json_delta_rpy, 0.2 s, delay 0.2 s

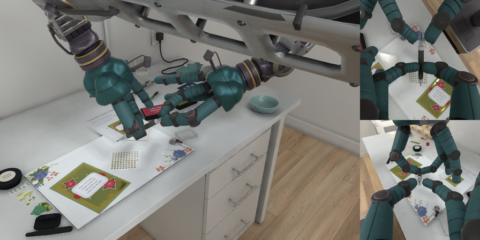R 751 -82 917, 52 74 -42, 82 -57 1, 13, tips 0 -23 231, 37 159 211, 0 19 234, -37 160 211. L 798 -18 879, -24 -35 -91, -82 57 0, 5, tips 0 20 208, 37 -126 232, 0 -14 211, -37 -126 232. Camera 176 467 1391, 59 -61 -52, -72 -70 0

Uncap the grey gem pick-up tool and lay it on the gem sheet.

{"right": {"position": {"x": 0.0, "y": -0.1, "z": 0.0}, "grip": 0.00, "thumb": {"thumb_x": 0.0, "thumb_y": 2.5, "thumb_z": -0.1}, "middle": {"middle_x": 0.0, "middle_y": -2.9, "middle_z": -1.6}, "ring": {"ring_x": 0.0, "ring_y": -0.9, "ring_z": 0.5}}, "left": {"position": {"x": 0.0, "y": -0.2, "z": 0.0}, "grip": 0.00}}
